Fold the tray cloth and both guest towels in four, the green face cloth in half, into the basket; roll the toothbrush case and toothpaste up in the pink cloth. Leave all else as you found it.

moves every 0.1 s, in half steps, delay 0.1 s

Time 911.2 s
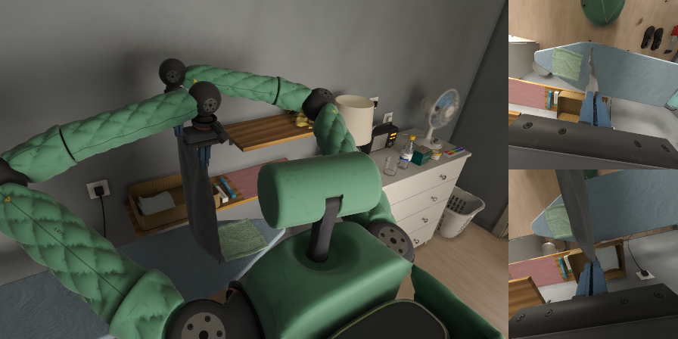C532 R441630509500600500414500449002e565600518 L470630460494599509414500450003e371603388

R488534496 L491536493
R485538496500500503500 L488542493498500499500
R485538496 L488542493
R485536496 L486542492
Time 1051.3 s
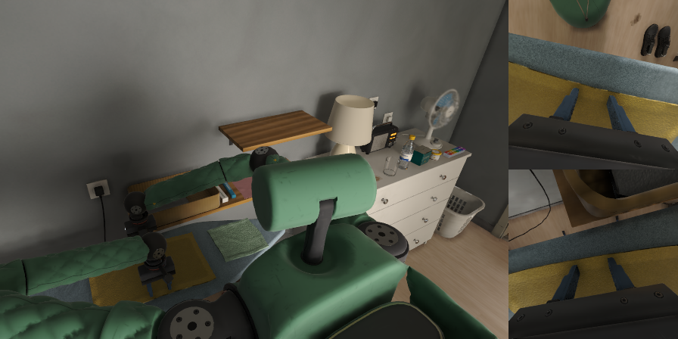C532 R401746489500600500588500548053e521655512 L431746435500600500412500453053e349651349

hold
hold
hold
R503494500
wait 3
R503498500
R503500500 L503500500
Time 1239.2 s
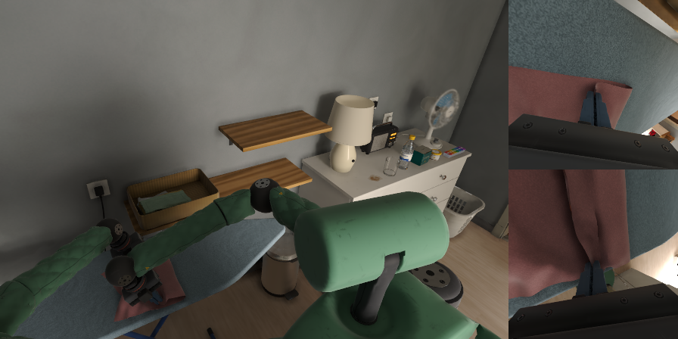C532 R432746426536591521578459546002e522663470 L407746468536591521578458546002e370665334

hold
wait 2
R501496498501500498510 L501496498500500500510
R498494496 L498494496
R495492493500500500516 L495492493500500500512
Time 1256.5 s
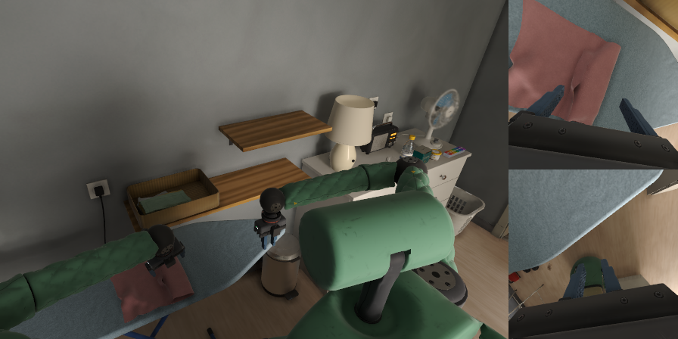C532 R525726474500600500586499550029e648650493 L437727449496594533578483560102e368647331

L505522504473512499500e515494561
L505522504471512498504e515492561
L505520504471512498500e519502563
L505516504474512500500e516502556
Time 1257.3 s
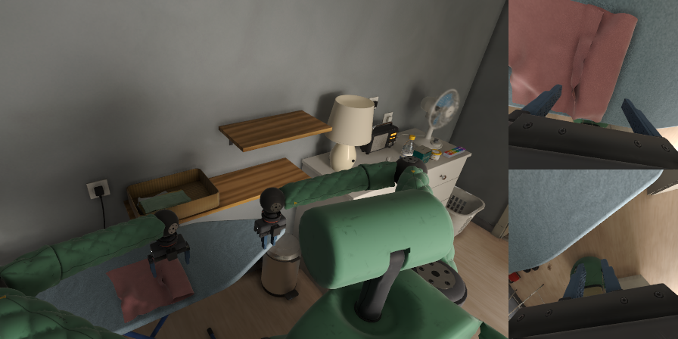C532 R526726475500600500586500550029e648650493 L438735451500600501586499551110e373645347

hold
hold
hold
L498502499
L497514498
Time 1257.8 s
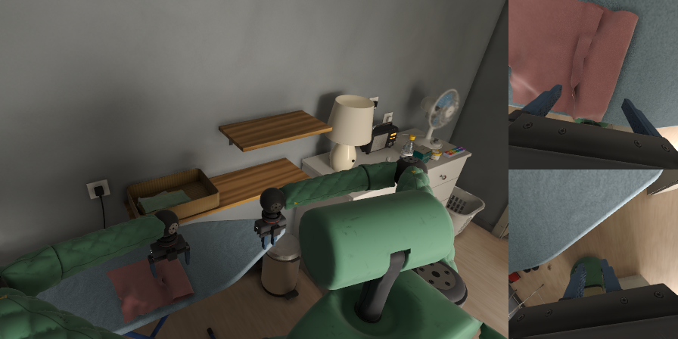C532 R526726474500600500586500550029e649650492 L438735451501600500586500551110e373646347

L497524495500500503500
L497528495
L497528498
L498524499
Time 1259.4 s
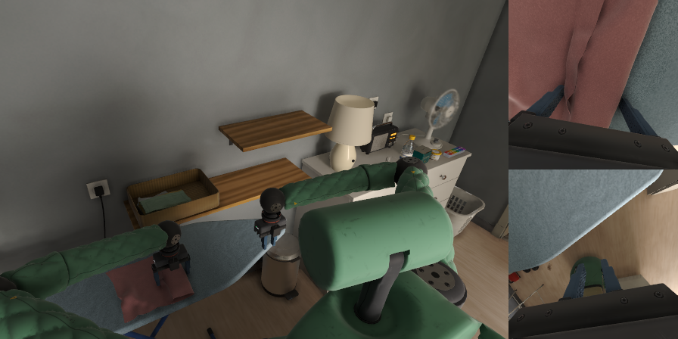C532 R526726475500600500586500550029e649650492 L439747451499600500586501551101e374651350

L507498501500500500497
L507498501
L506498502500500500497
L506498502
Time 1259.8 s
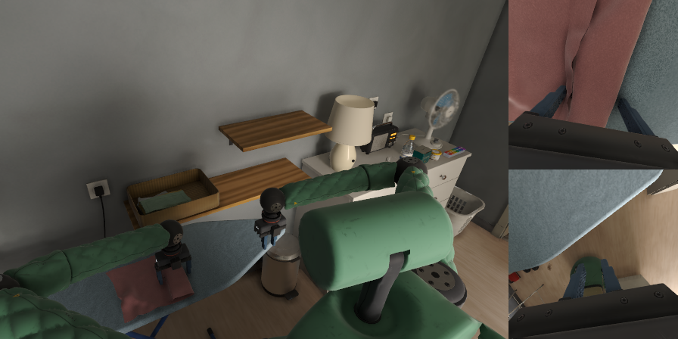C532 R526726475500600500586500550029e649650492 L440747452499600500587501550092e375651352

L507496501502500501497
L507496501
L506498502501500498497
L503498500
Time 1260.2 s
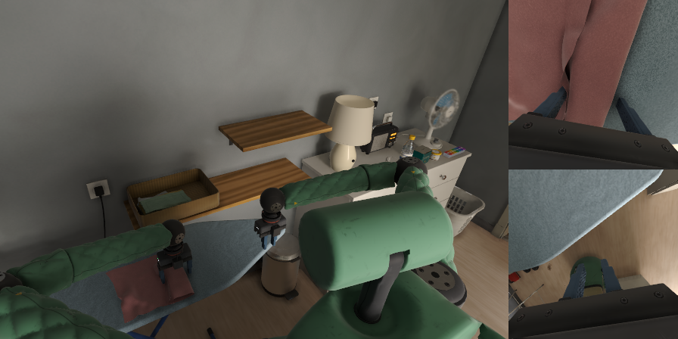C532 R526726475500600500586500550029e649650492 L441747453499600500587501550086e375651353

L501498498500500500497
hold
L501498498500500500497
hold
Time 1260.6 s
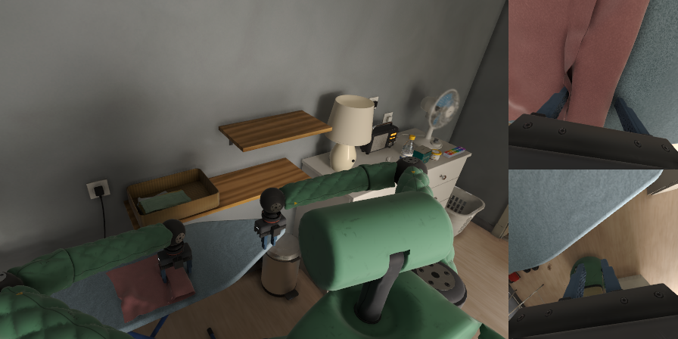C532 R526726475500600500586500550029e649650492 L442747453499600500587501550083e375652353

L500496497500500500497
L500496497
L500496497500500500497
L501498498
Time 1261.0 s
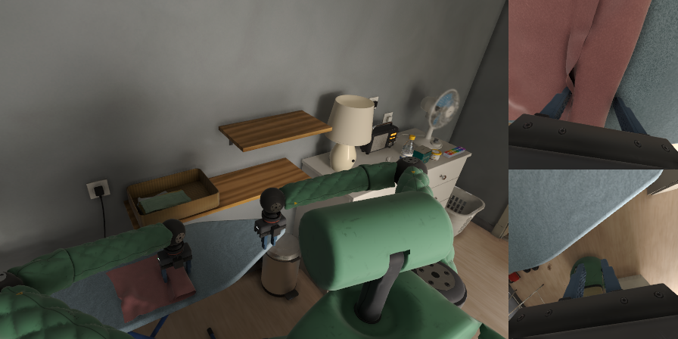C532 R526726475500600500586500550029e649650492 L442747453499600500587501550074e375651353

L501498498500500500497
hold
L500498497500500500497
hold
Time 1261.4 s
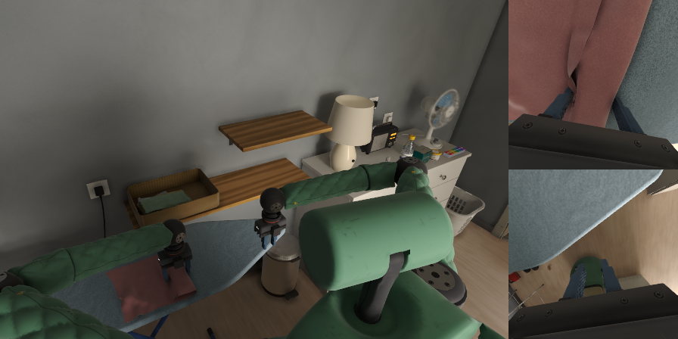C532 R526726475500600500586500550029e649650492 L442747453499600500587501550071e375652353

L500496497500500500497
hold
L501498498502500501497
hold
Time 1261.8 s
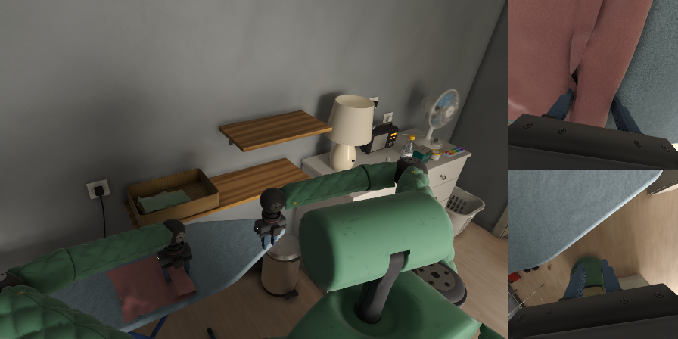C532 R526726475500600500586500550029e649650492 L442747453499600499587501550065e375651353

L500498497501500498497
L500498497
L500498497500500500497
hold
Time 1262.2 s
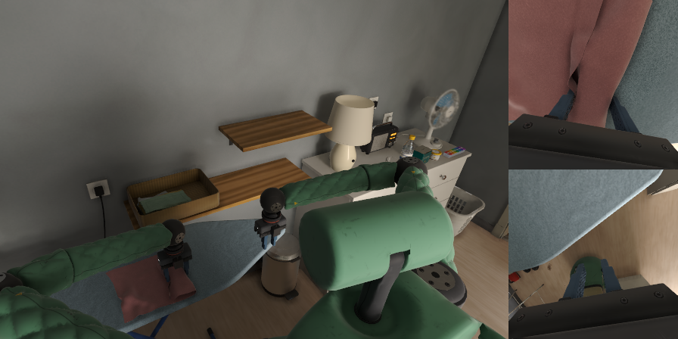C532 R526726475500600500586500550029e649650492 L442747453500600500587500550061e375652353

hold
hold
hold
hold
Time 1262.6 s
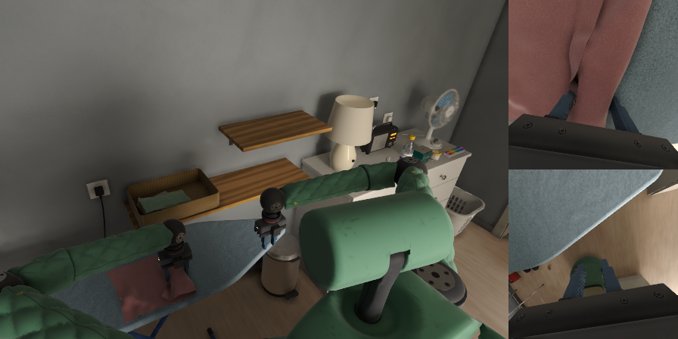C532 R526726475500600500586500550029e649650492 L442747453499600500587501550061e375651353

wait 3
L501498498501498498515
hold
R498498496 L500496497
R495496493500500500503 L500492497500502500500
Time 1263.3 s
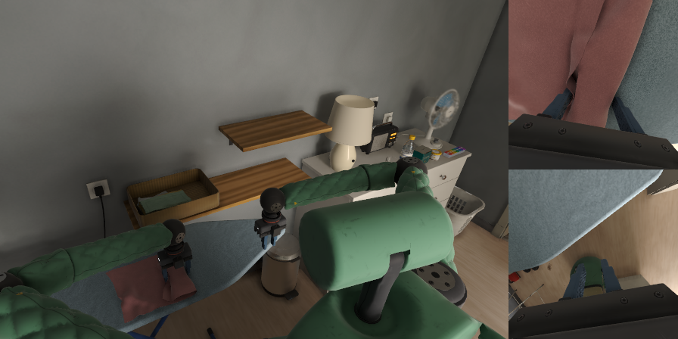C532 R526726475500600500586500550029e648650493 L442747453500600500586500551076e375652353

R489496491 L500482497
R483498486500500500504 L501474498500500500500
R477498484 L500470497
R474498482 L500468497
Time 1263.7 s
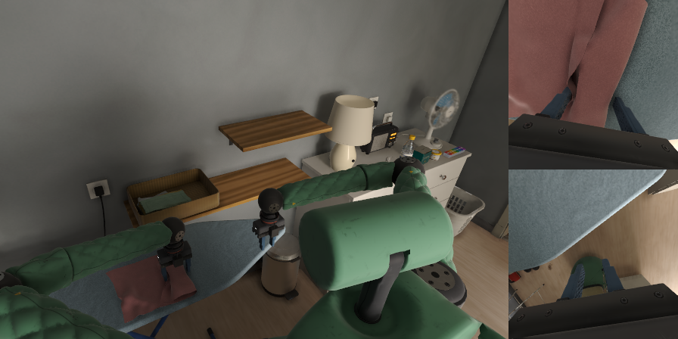C532 R523726473500600500586500550033e646651493 L442744453500600500586500550076e375650353

R472498480 L497468498
R468498479500500500504e452500513 L494468498501498498497e500486500
R456498475 L480474499
R444498468500500500503 L464478500500500500493
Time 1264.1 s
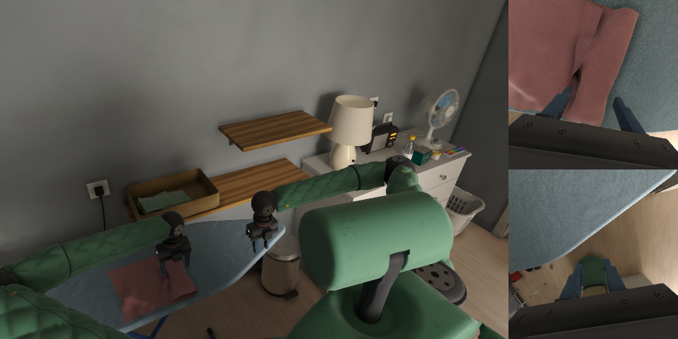C532 R517727469501600500586500550037e639651495 L441738453500600500586500551076e374647351

R436502462 L452486500
R432500461500500500503 L448486502500500500496
R430500460e412506511 L446486500
R431500458502500501503e410506507 L446486503500500500496
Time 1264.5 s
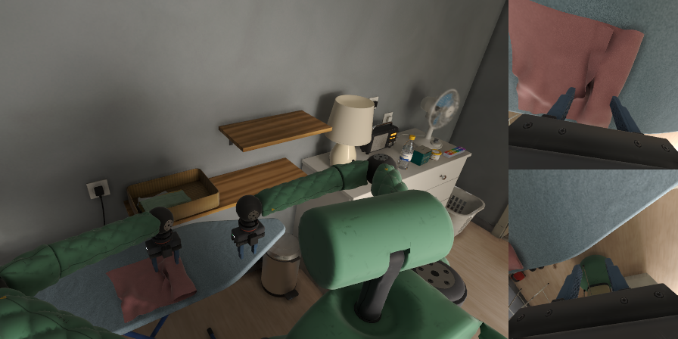C532 R504727462501600500586499550043e622652498 L432735454500600500586500551065e372646346

R431500458e409506505 L449486503
R430500460 L448486502500500500497
R429502461499500502500 L448492502e498500493
R426502459 L446494503502500501496
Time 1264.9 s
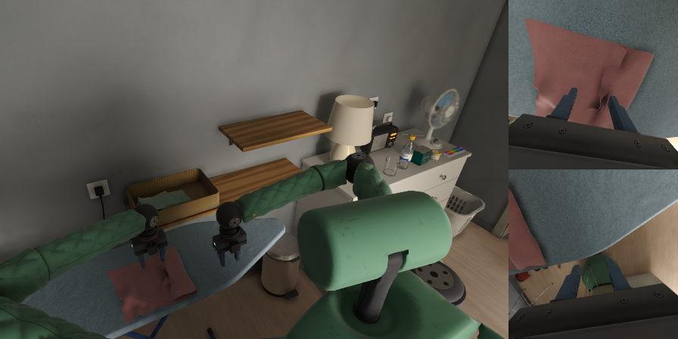C532 R486728453501600500586499550046e598652499 L418732454501600500586499551058e371645340

R424504457 L446500503
R423502459 L445502502500500500497
R423500459 L445500502
R424502457e408508481 L448502502500500500497
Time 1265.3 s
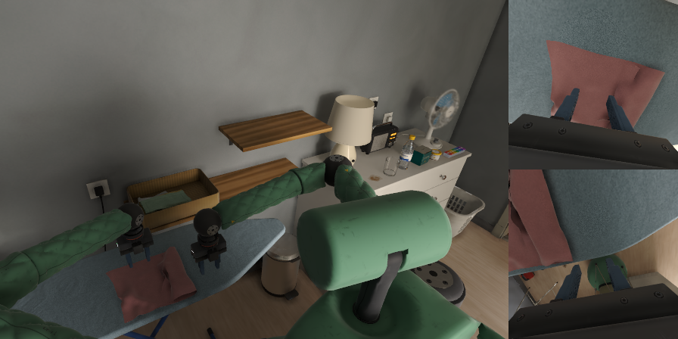C532 R471729445500600500586500550046e583654498 L407733455501600500586499551051e370645337

R424502457e411510477 L449502503
R424502460e413516474 L449502503
R427504460e411516470 L458502502
R427508460 L467506499
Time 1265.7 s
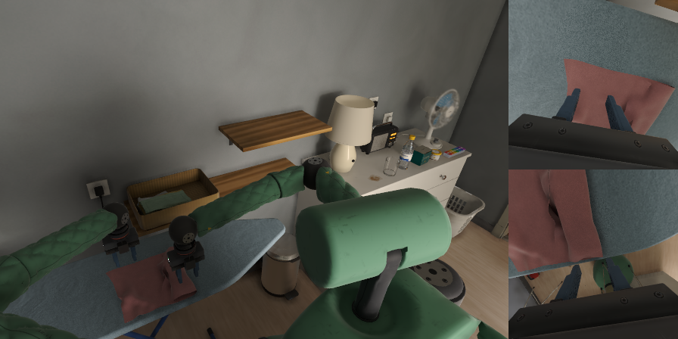C532 R451730435500600500586500550046e560656491 L394734456501600500586499551048e369647335

R429506464 L476502498
R432506464 L484502498e503504512
R435508463 L491506498
R432508461 L491506498
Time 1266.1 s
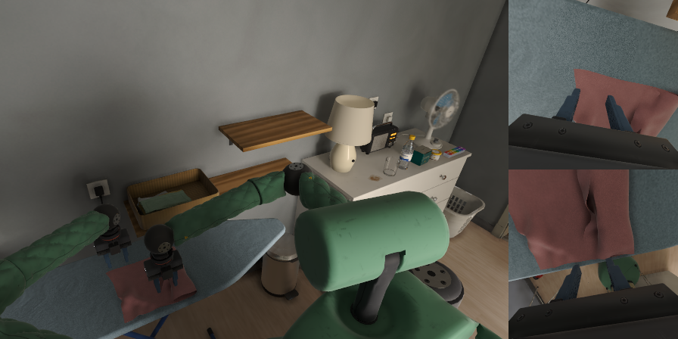C532 R437732428501600500586500550046e548657486 L388736456501600500586499551048e369647334

R433510462 L490506497
R438510466 L491504498
R445512469 L496504499
R456514475 L498504499
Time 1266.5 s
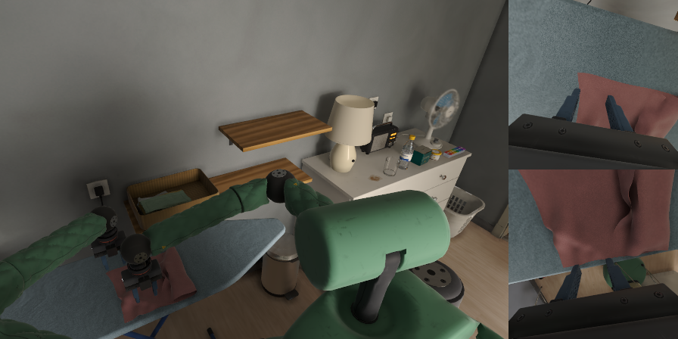C532 R421735419501600500586500550046e530661476 L386738456501600500586499551048e369648334

R468512482 L501502498
R477510484 L503500500
R486506489
R492502494 L503498500
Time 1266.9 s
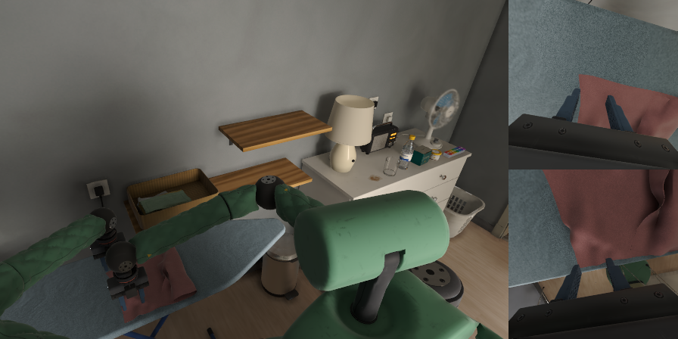C532 R413739415500600500586500550046e525663472 L385739456501600500586499551048e369649334

R498500499
hold
hold
hold
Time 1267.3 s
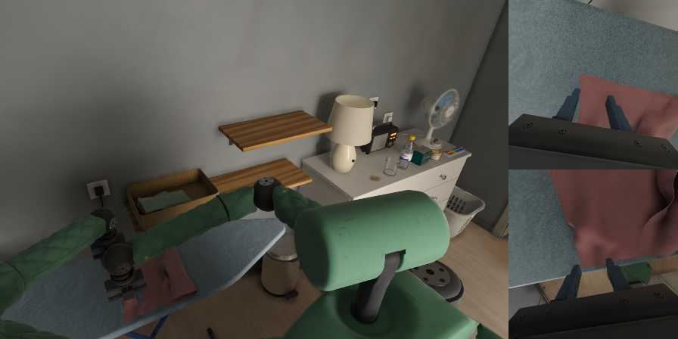C532 R413739415500600500586500550046e524663472 L385739456501600500586499551048e369649334

hold
L504496498
R506496499 L506496499
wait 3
R503500500 L503500500
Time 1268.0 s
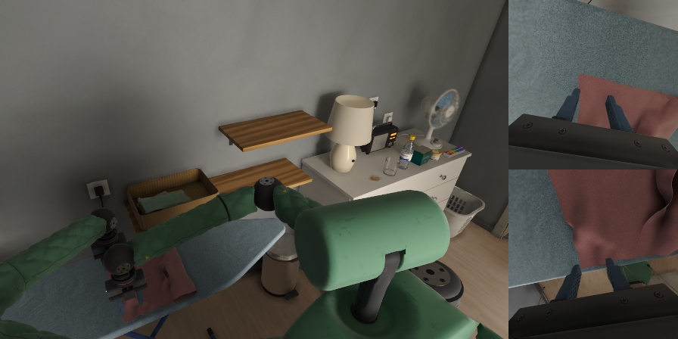C532 R413739415500600500586500550046e524663472 L385739456501600500586499551048e369649334

R503504500 L504504501
R504512501 L504510501500500503500
R506518502 L504516501
R506520502 L506520499
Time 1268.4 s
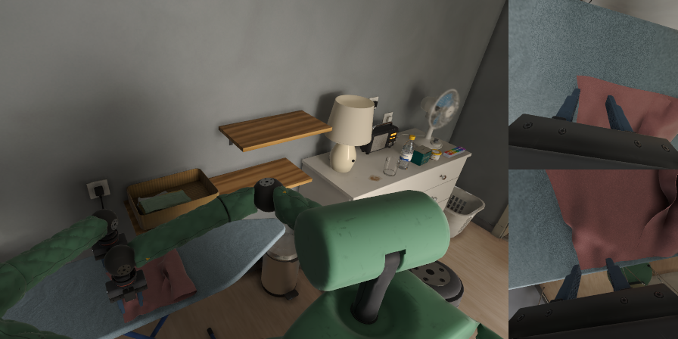C532 R413742416500600500586500550046e525665472 L386742456500600500586500551048e369650335

R506520502 L504518501
R506514499 L504512501
R506508499 L504506501
hold
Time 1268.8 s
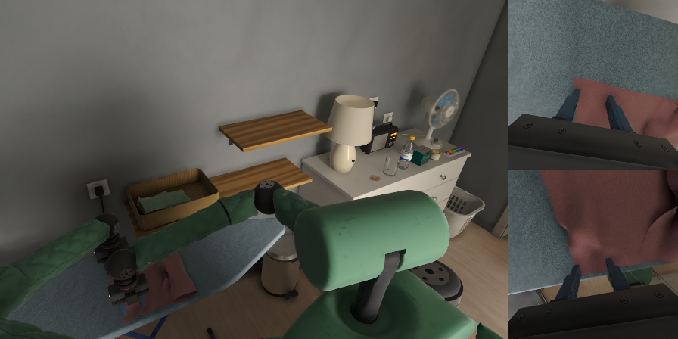C532 R414746416500600500586500550046e525667472 L386746456500600500586500551048e369651336

R503498500
hold
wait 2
R501500498 L503500500
R503502500 L503504500
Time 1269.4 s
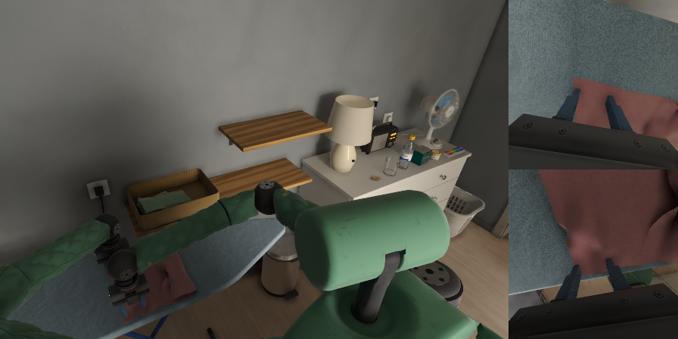C532 R414746416500600500586500550046e525667472 L386746457500600500586500551048e369652336

R503502500 L503504500
R503502500 L504504498
R502504497 L504504498
R504504498 L501504498
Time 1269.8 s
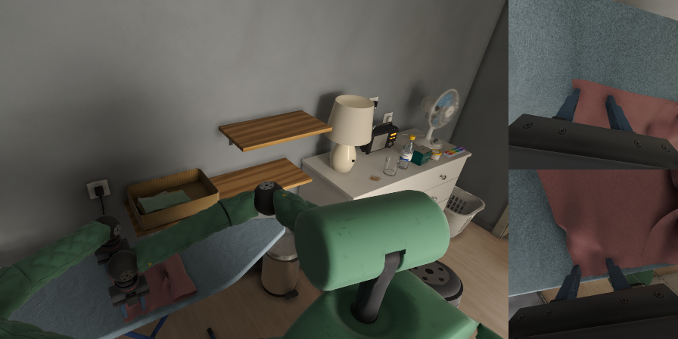C532 R414748416500600500586500550046e525668472 L386748456500600500586500551048e369653336

R503504500 L501502498
R503504500 L503502500
R504502498 L503504500
R503504500 L503506500499500502497
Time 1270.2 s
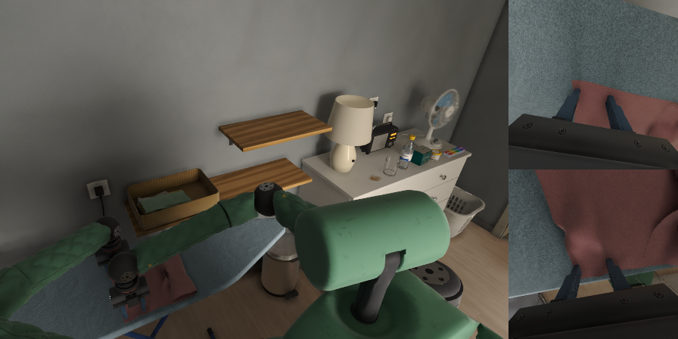C532 R414749416500600500586500550046e525668472 L386749456500600500586500551048e370653337

L503504500
R503504500
hold
R503504500500500500494 L501504498500500500496
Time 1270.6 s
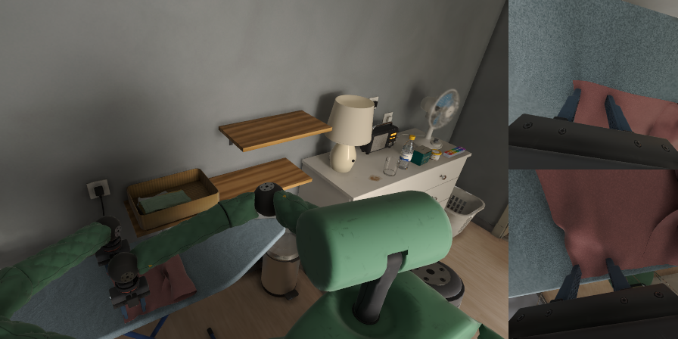C532 R414749416500600500586500550046e525669471 L386749457500600500586500551045e370653337

L503504500
R504504501500500500490 L506504499500500500494
R506504502 L507504501
R509502502500500500495 L507504501499500502496
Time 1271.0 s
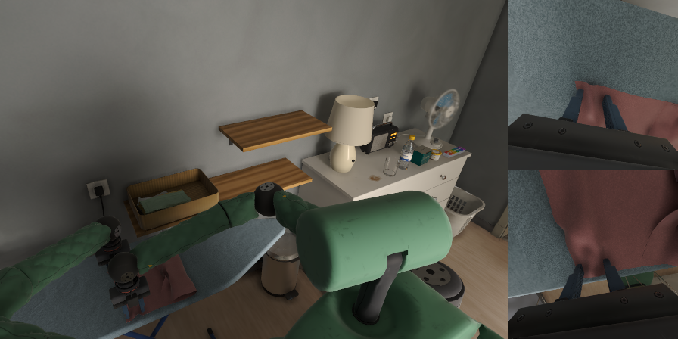C532 R414749416500600500586500551036e525669472 L386749457500600500586500551036e370654337

R509502502 L509502502
R508504503500500500496 L509502502500500500495
R508504503 L509502502
R509502502500500500495 L507502501500500500496
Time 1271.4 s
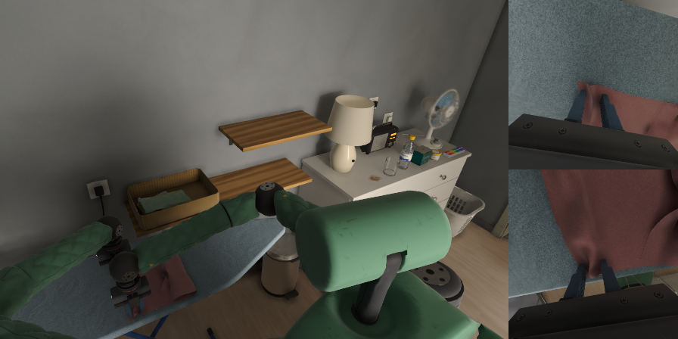C532 R415749416500600500586500551027e526669472 L387749457499600500586500551027e370654338

R509502502 L509502502
R509502502500500500496 L509502502500500500496
R509504502 L509502502
R507504501500500500495 L509502502500500500495
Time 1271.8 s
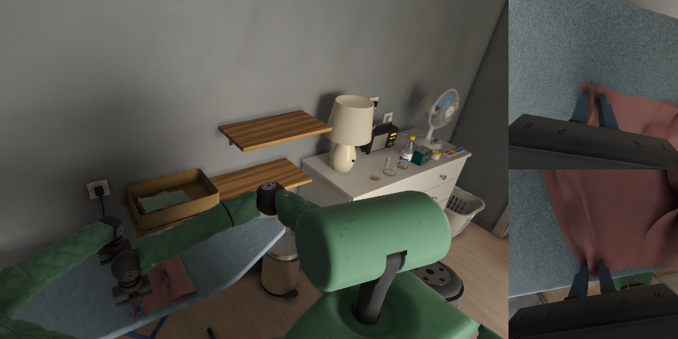C532 R416749417500600500586500551018e527668473 L388749458499600500586500551018e370654338

R509504502 L509502502
R508502503501500498493 L507502501500502500493
R508502503501500498493 L509502502500502500493
R509504502 L509504502
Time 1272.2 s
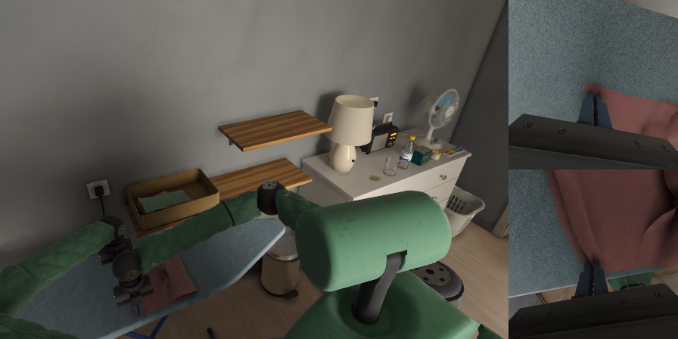C532 R416749417500600500586500551004e527668473 L389749458499600500586500550004e370654339

R510504503 L509502502
R510504503 L510502503
hold
L506502499
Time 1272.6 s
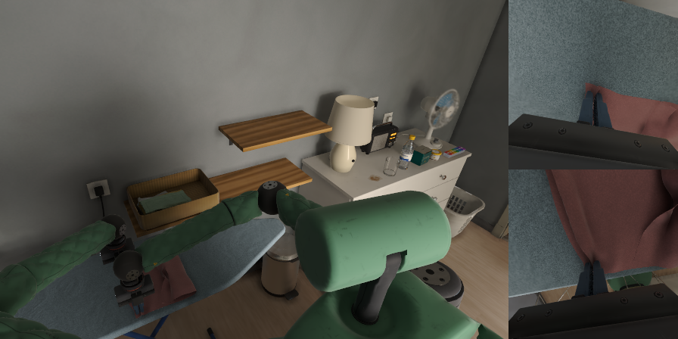C532 R417749418500600500586500551003e528668474 L390749459499600500586501550004e370654339

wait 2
R506502502
R506500502 L506500499
R506494502 L506494499
R506488502502502501495 L507488501500500500495
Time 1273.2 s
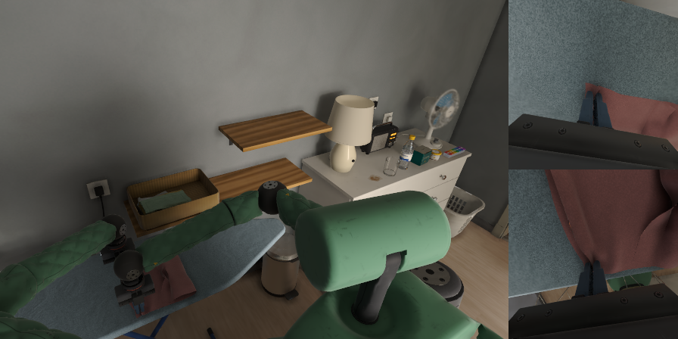C532 R418749418500600500586500551003e528668474 L390749459499600500586500550003e370654340

R504482501 L507480501
R506478499 L508476499
R507476501 L508474499498500499500
R509476502 L510474500
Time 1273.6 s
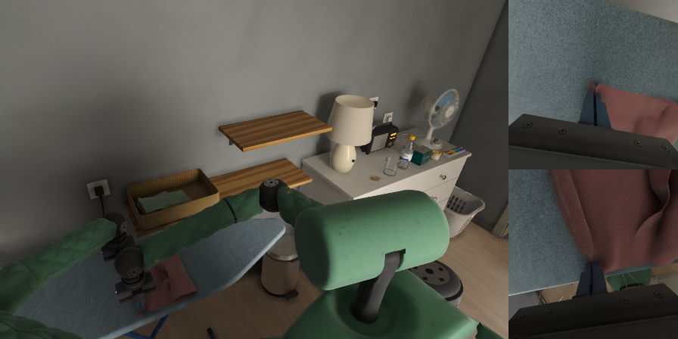C532 R418746419500600500587500550002e529666475 L391746459500600500586500550002e370653339

R512472504 L513470506
R515470507 L517468508
R517468508 L517464508
R517468508 L517462508e505490519
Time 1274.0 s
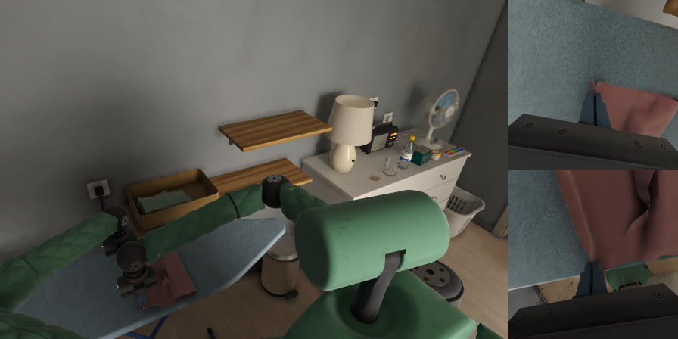C532 R420740420500600500587500550002e531663476 L393740460500600499586500550002e370651340

R519468508 L519464508
R519468508499500502500 L523466510499500502500
R521470509498500503500 L524468512498500503500
R523470513498500503500 L526466513499500504500
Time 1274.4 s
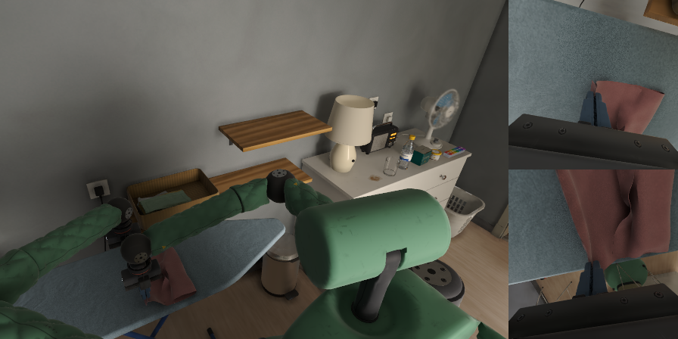C532 R424733422499600500587501550002e536659480 L398732463499600499586501550002e371647343

R526470513498500503500 L527466514498500506500
R525472510496500505500 L526468513496500505500
R527474511496500505500 L527472514496500505500e514490540
R526478513498500506500 L530476514496500505500e514490537
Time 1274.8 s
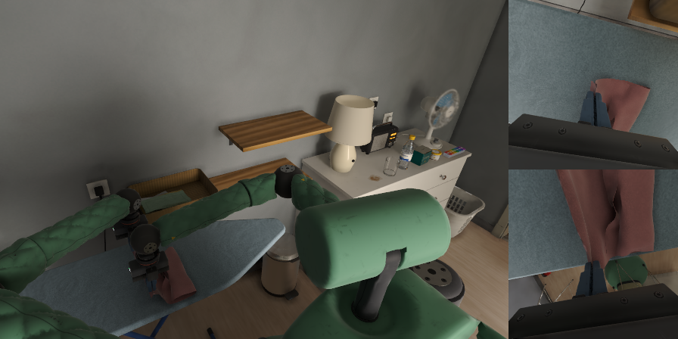C532 R429728425496600498586505550002e542657483 L402726466496600497586505550002e373644346

R527478514498500506500 L532476515498500506500e516492541
R529480515496500505500 L535476517498500506500
R532482515496500505500 L535480517496500505500
R532482515498500506500 L532480518495500506500
